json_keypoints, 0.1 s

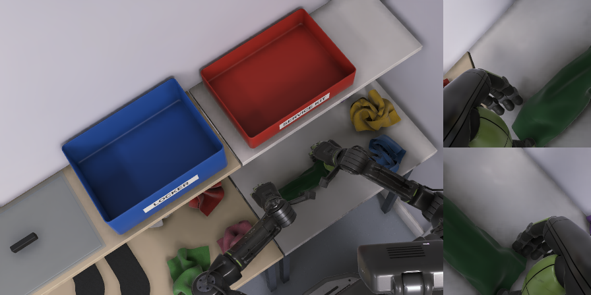R 484 -178 24, -4 -1 -100, 99 13 -5, 55, tips 15 12 124, 21 82 125, 4 82 125, -13 83 122, -27 85 109. L 477 27 32, -4 1 -100, -99 14 4, 46, tips 15 -16 125, 21 -77 125, 4 -78 125, -13 -78 122, -28 -80 109. Base. Camera -11 321 1932, 36 -13 -92, -55 -83 -10
{"right": {"points": [489.8, -177.2, 143.6, 447.2, -182.9, 25.4, 521.5, -173.3, 22.0], "thumb": [15.3, 11.6, 124.0], "index": [21.2, 81.6, 125.2], "middle": [3.6, 81.6, 125.1], "ring": [-12.7, 82.9, 121.6], "little": [-27.2, 84.7, 109.1]}, "left": {"points": [481.2, 26.6, 152.0, 444.1, 31.9, 33.3, 509.8, 22.7, 30.9], "thumb": [14.7, -16.1, 124.5], "index": [21.2, -77.4, 125.2], "middle": [4.3, -77.6, 125.3], "ring": [-12.8, -78.2, 121.8], "little": [-27.9, -79.8, 109.4]}, "base": [0.0, 0.0, 0.000]}

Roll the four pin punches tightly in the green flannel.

{"right": {"points": [489.8, -176.7, 140.4, 446.8, -183.3, 22.4, 521.5, -173.7, 18.8], "thumb": [15.5, 11.2, 124.0], "index": [21.2, 81.8, 125.2], "middle": [3.6, 81.8, 125.1], "ring": [-12.8, 82.7, 121.6], "little": [-27.2, 84.8, 109.1]}, "left": {"points": [481.1, 26.3, 144.0, 444.1, 31.6, 25.2, 509.5, 22.3, 22.9], "thumb": [14.9, -16.3, 124.5], "middle": [4.4, -77.7, 125.2], "ring": [-12.7, -78.4, 121.8], "little": [-27.8, -80.0, 109.4]}}
